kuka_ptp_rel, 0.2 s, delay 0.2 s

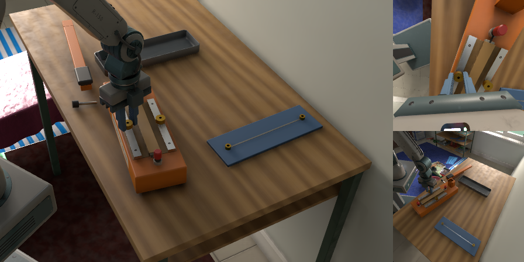R joints 53 17 30 130 -15 36 -86, 391 -173 90, 0 0 -100, 96 -26 0, 22. Torso joints 451. Base. Camera -326 -757 909, 64 36 -68, 52 -86 4

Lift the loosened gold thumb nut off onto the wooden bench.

PTP_REL {A1 2.06, A2 0.25, A3 2.39, A4 0.21, A5 -1.22, A6 0.00, A7 -2.77}
GRIP(0.1)
